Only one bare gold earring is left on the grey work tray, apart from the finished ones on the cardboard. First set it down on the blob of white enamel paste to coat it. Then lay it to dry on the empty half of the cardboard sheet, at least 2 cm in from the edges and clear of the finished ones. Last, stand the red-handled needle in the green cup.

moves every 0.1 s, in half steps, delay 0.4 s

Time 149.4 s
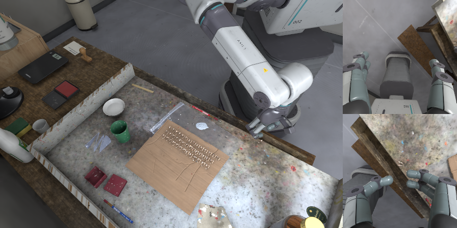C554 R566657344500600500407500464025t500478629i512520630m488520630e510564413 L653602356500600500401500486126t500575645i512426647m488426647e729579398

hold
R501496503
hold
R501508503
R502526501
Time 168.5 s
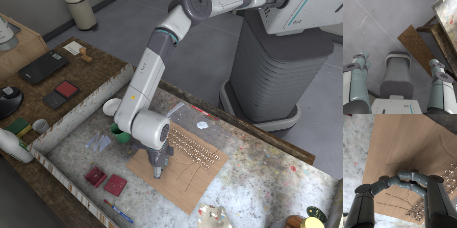C554 R480668321500600501517500599000t500492630i512505630m488503630e508580408 L653601357500600500401500486126t500575645i512426647m488426647e729579398

hold
hold
R503494507
hold
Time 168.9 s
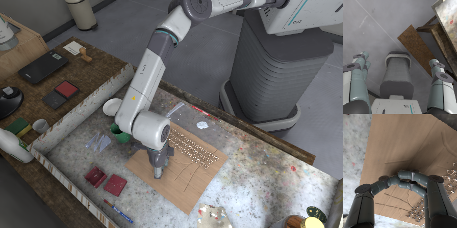C554 R480669321500600500517500599000t500492630i512505630m488503630e508581408 L653602356500600500401500486126t500575645i512426647m488426647e729579398

hold
hold
Ri500499500
Rt500501499
Rt500499500i500501500m500501500
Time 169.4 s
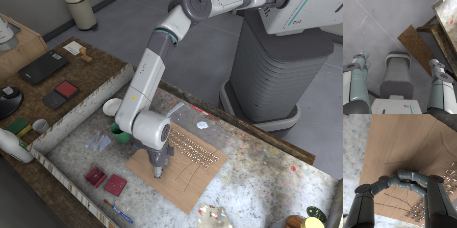C554 R480669322500600500517500599000t500492630i512505630m488503630e507580408 L653601356500600500401500486126t500575645i512426647m488426647e729579398

hold
Rt500498500i500503500m500502500
Rt500495500i500506500m500508500
Rt500491499i500510500m500512500
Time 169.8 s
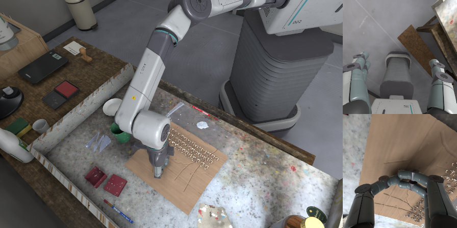C554 R480669322500600500517500599000t500492630i512505630m488503630e507580408 L653601356500600500401500486126t500575645i512426647m488426647e729579398

Rt500493500
Rt500496500i500506501
hold
hold
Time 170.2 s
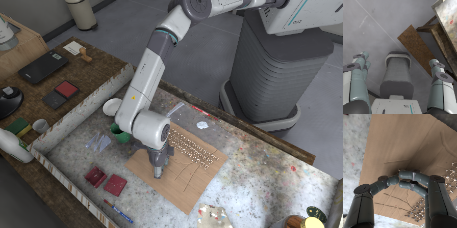C554 R480669322500600500517500599003t500488630i512508630m488508630e507580408 L653601356500600500401500486126t500575645i512426647m488426647e729579398

hold
hold
R502478504i500501500
R503460507
R513448520498504499500
